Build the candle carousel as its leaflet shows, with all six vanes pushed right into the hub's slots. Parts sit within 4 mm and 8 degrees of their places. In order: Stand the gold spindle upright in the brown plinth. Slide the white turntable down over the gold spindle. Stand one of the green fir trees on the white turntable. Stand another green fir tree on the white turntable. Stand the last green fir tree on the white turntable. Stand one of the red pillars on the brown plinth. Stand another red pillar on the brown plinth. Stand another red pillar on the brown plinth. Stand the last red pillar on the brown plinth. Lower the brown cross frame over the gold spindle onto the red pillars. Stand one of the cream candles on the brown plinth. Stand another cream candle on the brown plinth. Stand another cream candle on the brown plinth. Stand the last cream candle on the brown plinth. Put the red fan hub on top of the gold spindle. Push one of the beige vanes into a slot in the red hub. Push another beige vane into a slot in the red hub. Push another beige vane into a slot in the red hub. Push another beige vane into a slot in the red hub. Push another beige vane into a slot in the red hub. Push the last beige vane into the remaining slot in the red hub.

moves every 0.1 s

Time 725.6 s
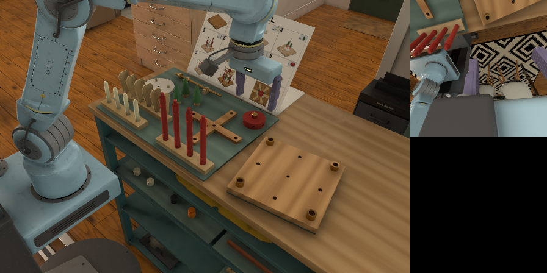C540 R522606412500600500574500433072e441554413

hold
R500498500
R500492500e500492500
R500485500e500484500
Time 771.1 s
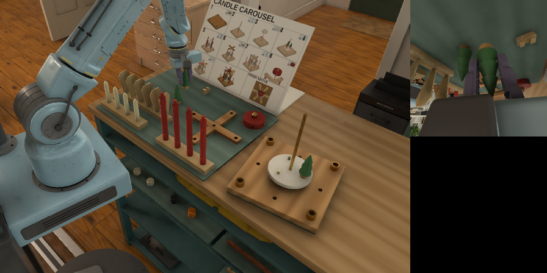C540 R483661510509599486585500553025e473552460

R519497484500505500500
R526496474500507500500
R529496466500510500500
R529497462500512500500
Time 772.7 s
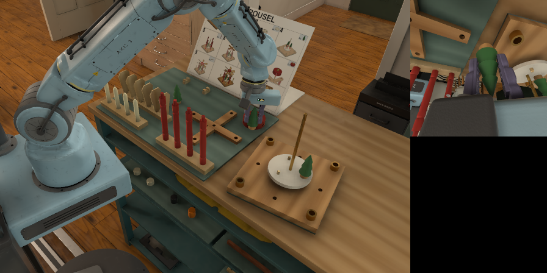C540 R536655449496599484599502487025e490550420

R532495461500510500500
R532497462500510500500
R530498463500509500500
R528499465500508500500
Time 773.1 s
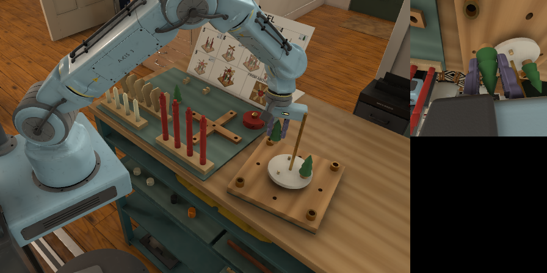C540 R550653432494599484596502472025e494554411

R523502470500507500500e511513483
R516504480500505500500
R508504489
R503502496
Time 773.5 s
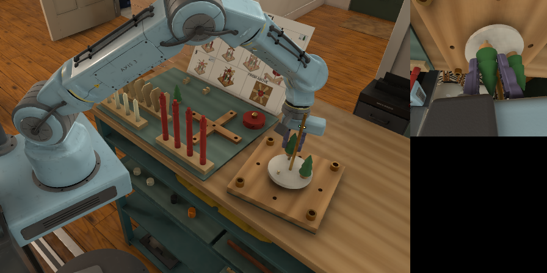C540 R557654422492599485594502465025e497559406

hold
hold
hold
R500501501
R500503501499500501500
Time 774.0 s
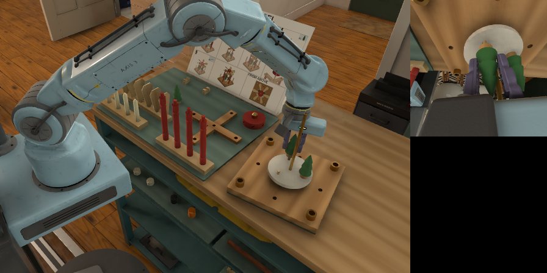C540 R557655422492599485594502465025e497559406

R500505501
R500506501500500500500
R500507500
R500508500
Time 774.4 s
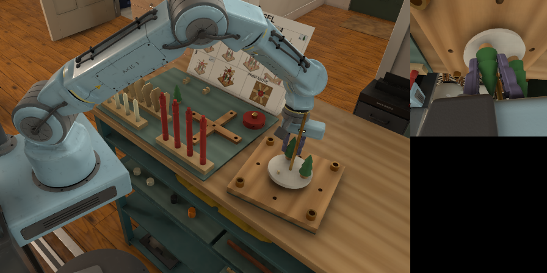C540 R557658422492598484594502465025e499560407

R500506500
hold
hold
hold
R500500500500500500510
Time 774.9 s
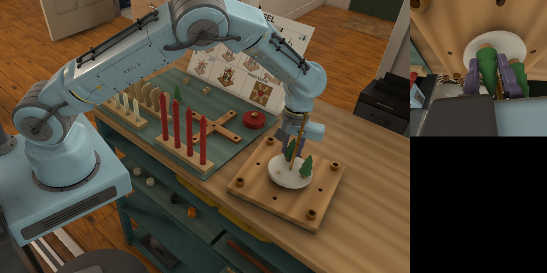C540 R557659422492598484594502465025e499561407

R500500500500500500509
hold
hold
R499498500
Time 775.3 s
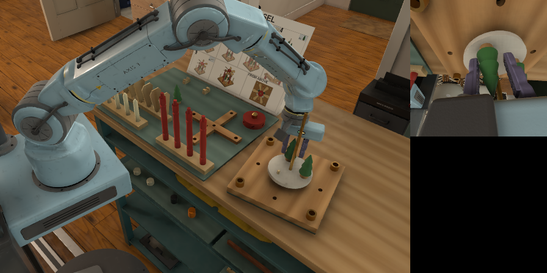C540 R557659422492598484594502465035e499561407

R499489502
R500478505
R501469507
R500467507500500500509
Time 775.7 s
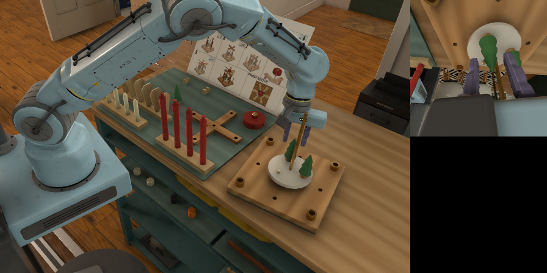C540 R557650424492598484594502465035e496557408

R495475509501498500500
R487487514502496500500
R476495522503493500500
R466499529504490501500
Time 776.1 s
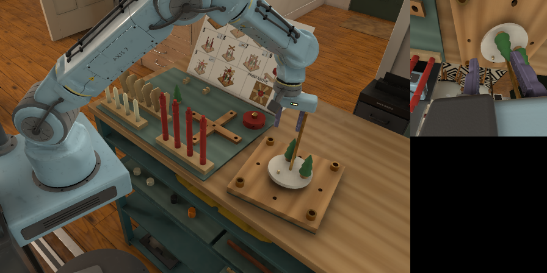C540 R549643432493599487596503473044e491550409

R462501532504488501500
R460503533505487500500
R460504534506487500500e486487502
R460505533506487501500e489490502
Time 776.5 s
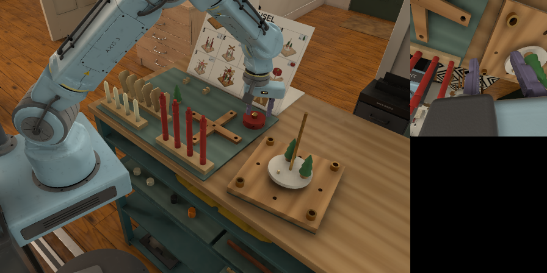C540 R532644447495600494600505493044e484544411

R461506533506486501500e491492505
R461505534506485500500e492493507
R460506535506485500500
R461507534506485501500
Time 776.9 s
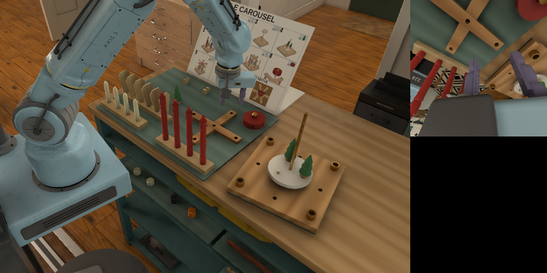C540 R517647460495600500599504513044e480540415

R462506535507484501500
R462505535507484501500
R462505535506485501500
R462505535505487500500
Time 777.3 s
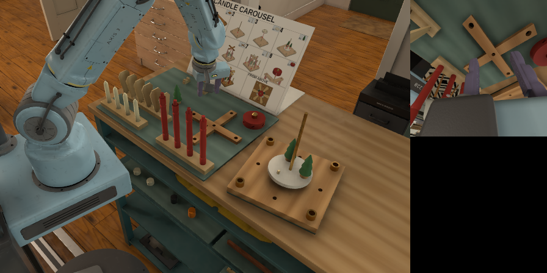C540 R498650478493599509592503539044e479540420

R461504536505489500500
R462504535505490500500
R465506532504492501500
R469507528502494501500
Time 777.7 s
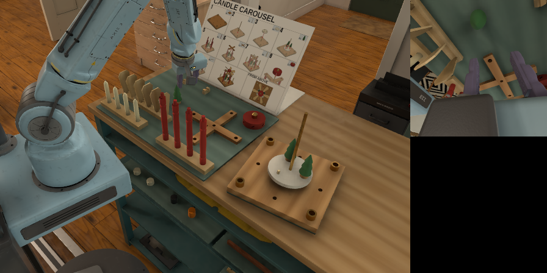C540 R482652493491599514585500552044e477541430

R477508520501496500500
R487508511
R495505505501500500500
hold
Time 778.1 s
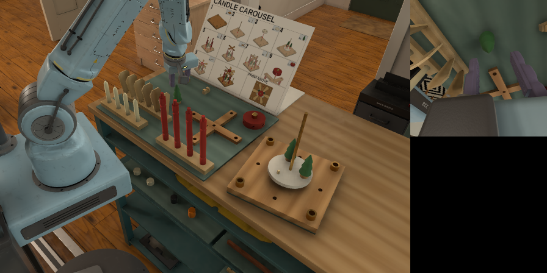C540 R477655497491599515584500554044e476542437

hold
hold
hold
R499509501
R498520503
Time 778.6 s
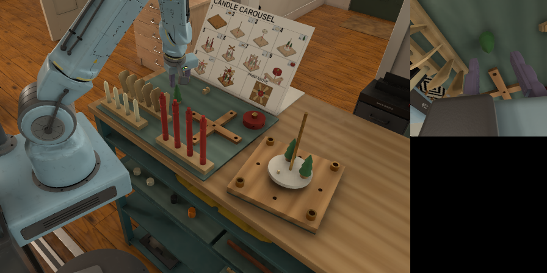C540 R476656497491598515584499554044e477543438

R497527504
R497529504500499500500
R499523504
R502515504
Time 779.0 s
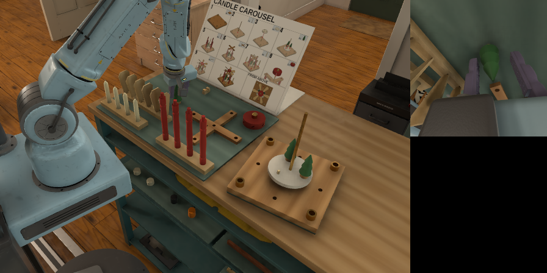C540 R475667499491598515584500555044e479549447

R501507502
R500502501
hold
hold
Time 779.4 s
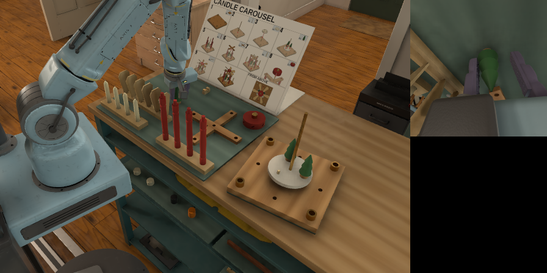C540 R476669500491598515584500555044e480551448

R501500500500500500460
R500500500500500500460
R500500500500500500460
R500500500500500500466
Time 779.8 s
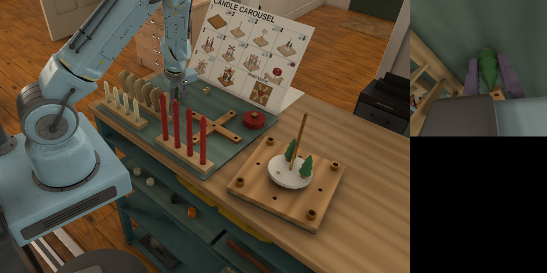C540 R476669500491598515584500555026e480551448

hold
hold
R500499500
R500494500
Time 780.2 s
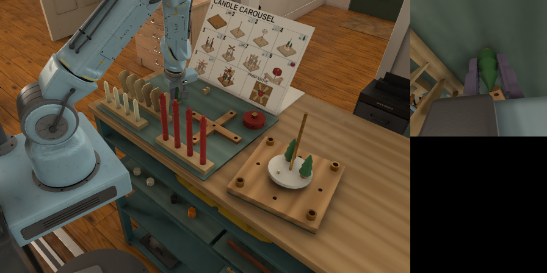C540 R476669500491598515584500555025e480551448

R500489500
R500485500
R500483500
R500486500
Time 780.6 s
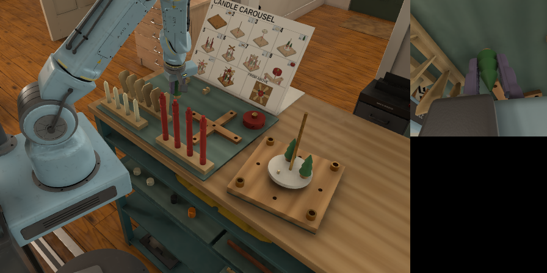C540 R476662500491598515584500554025e478547444

R500491500
R500496500
R500498500
hold
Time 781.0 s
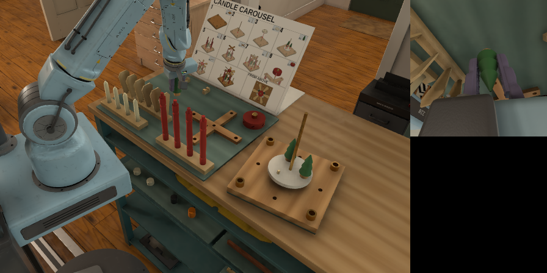C540 R476660500491598515584500555025e478546443

hold
R505499492
R511498483500501500500
R519496474500502500500
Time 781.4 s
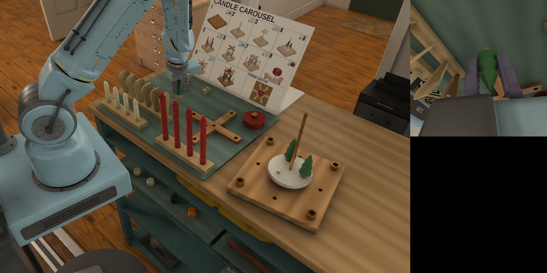C540 R478660496491598515584500554025e478545439

R527494467500502500500e512498464
R534494464500503500500e513500460
R538494463500504501500
R537495464500506501500
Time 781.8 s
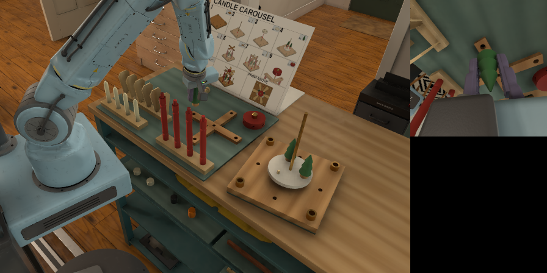C540 R494657479491598515587500549025e483544423

R536496462499508500500
R533497460499509500500
R530497458500510500500
R527498455500512500500
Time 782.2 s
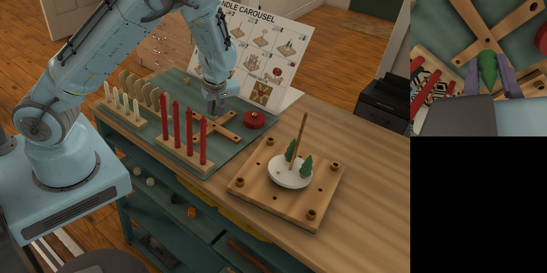C540 R508656461493598516593500536025e485544408

R525499453499513500500
R523499453499514500500
R521499452500515500500
R520498451500516501500
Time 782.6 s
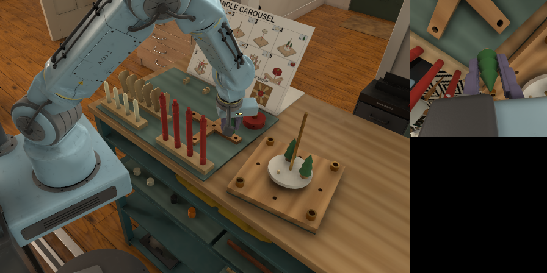C540 R518655439497599517599501514025e482543394

R520498452499516501500
R522498452499517500500
R524497454499518500500
R529496458499518501500
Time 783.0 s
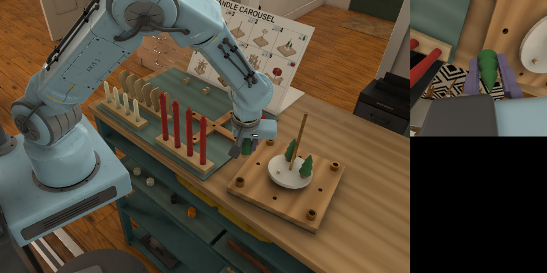C540 R528654418500599516599502487025e480544384

R535495465499517501500
R540496475499515500500
R540498487500512500500
R531503497500508500500
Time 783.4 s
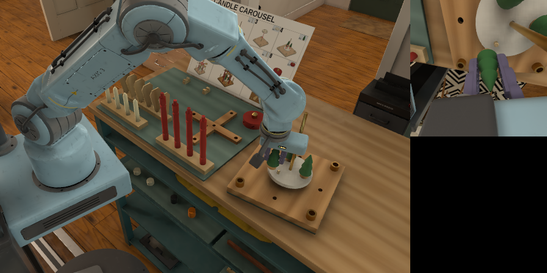C540 R545652409502599516594503467025e484549380

R518507501
R507505502
hold
hold
hold
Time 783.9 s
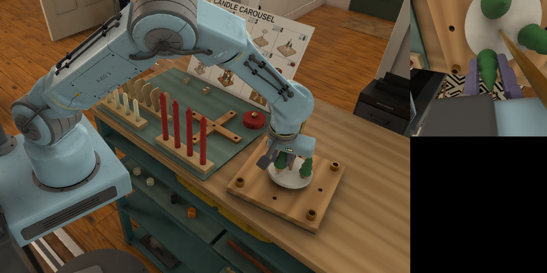C540 R548654410503599515594503466025e487552381

R500500500500501500500
hold
R500501500
R500502500
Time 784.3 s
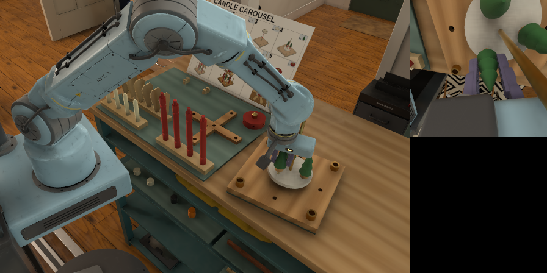C540 R548654410503599515594503465025e487552381

R500504500
R500506500
R500508500
R500508500
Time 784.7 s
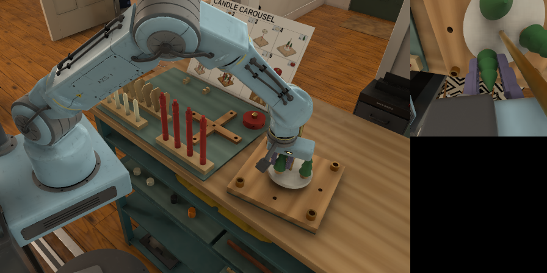C540 R548656409503599515594503465025e488553381

R499506500
hold
R500500500
hold
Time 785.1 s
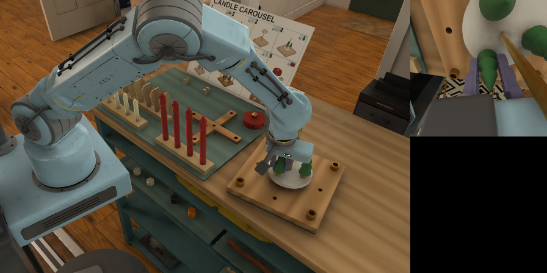C540 R548658409503599515594503465025e489554381

hold
R500500500500500500510
R500500500500500500509
hold
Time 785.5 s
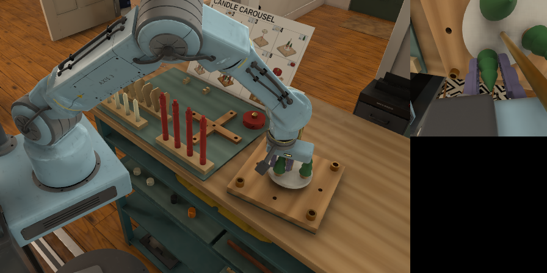C540 R548658409503599515594503465032e489554381

hold
R500498500
R498489499e494494496
R497478498
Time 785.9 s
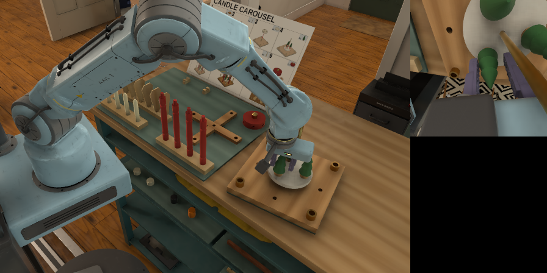C540 R548656409503599515594503465035e488553380

R496468495
R495464496
R487469500
R477475506500501500500
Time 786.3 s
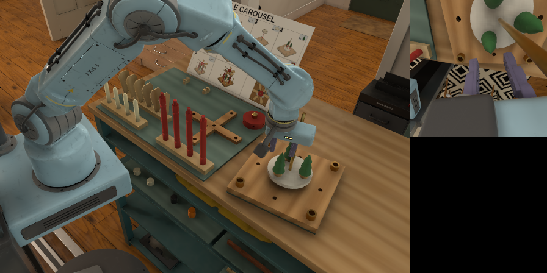C540 R545644408503599515594502465035e479544380

R467480513499501500500
R460481516498501501500
R457481518496503502500
R457481518495504502500
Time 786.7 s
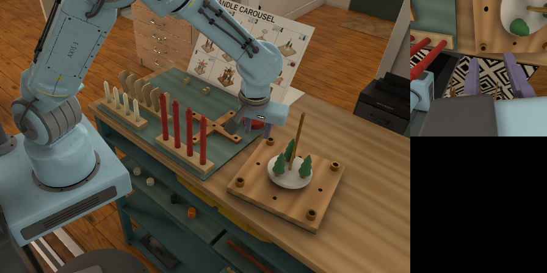C540 R530635414503599513593502463035e466532387

R455482518494505502500
R454484516494505502500
R456488515495504502500
R459494512496503501500
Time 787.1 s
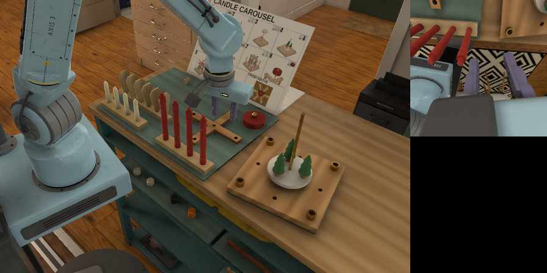C540 R508627422501600503590500456035e450523398

R470501509497502501500
R483504505
R493504502
hold
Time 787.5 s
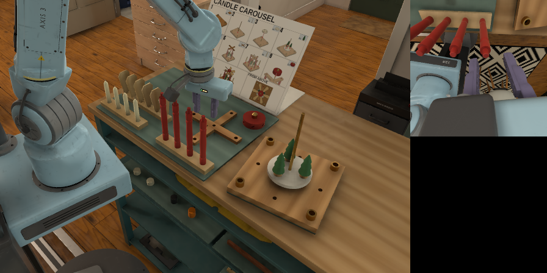C540 R499628425500600501589500454035e444520402

hold
hold
R500509500
R500519500
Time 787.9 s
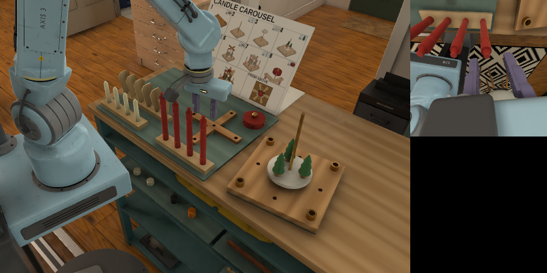C540 R499628425501600501589500454035e445521402

R501526500
R501527500e526511495
R501522499e521509496
R502515498e515507498
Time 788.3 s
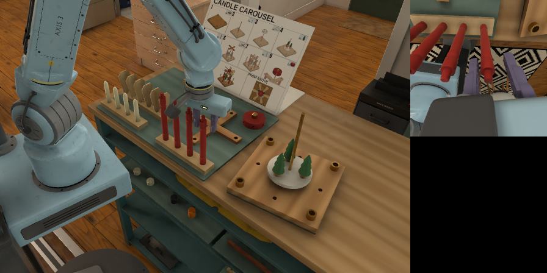C540 R499639425500600501589500454035e455525400

R502506499e507504500
Re501501500
R500500500
hold
hold
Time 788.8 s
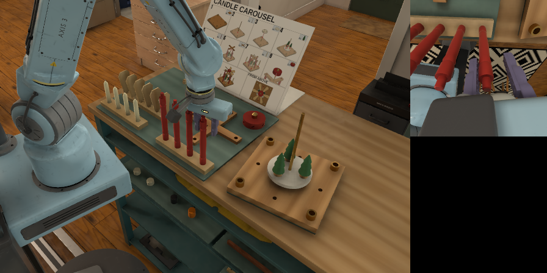C540 R500642425500600501589500454035e457526400

R500500500499500500465
hold
hold
hold
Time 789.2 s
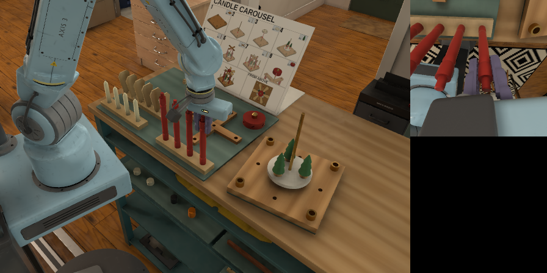C540 R500642425500600500589500454017e457526400

hold
hold
R500499500
R500494500
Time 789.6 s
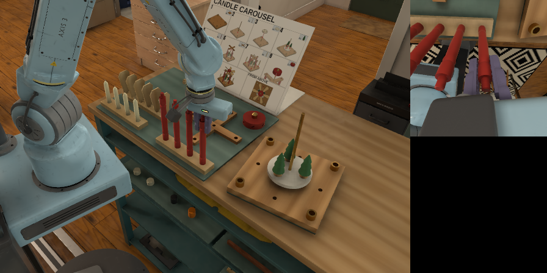C540 R500641425500600500589500454016e457526400

R500489500
R500485500
R500483500
R500486500
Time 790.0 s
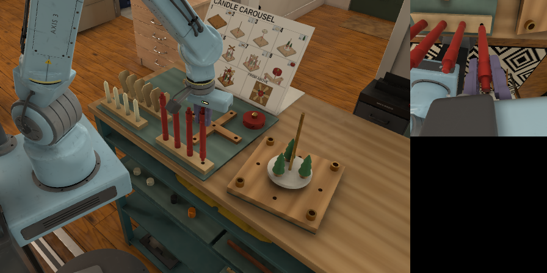C540 R500635425501600500589499454016e451523400

R500490500
hold
hold
R500500500
hold
